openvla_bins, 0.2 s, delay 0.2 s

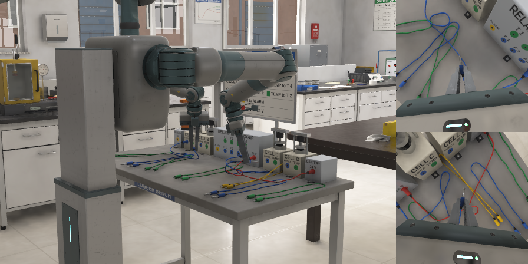R 195 111 2132, 26 96 11, -17 16 -97, 12. L -18 69 2381, -1 91 41, 100 -1 6, 12. Base. Camera 542, -1 -99 -17

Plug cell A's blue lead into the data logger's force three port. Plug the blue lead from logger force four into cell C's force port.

138 131 146 128 86 122 1 158 136 123 128 176 136 1 128 128 128
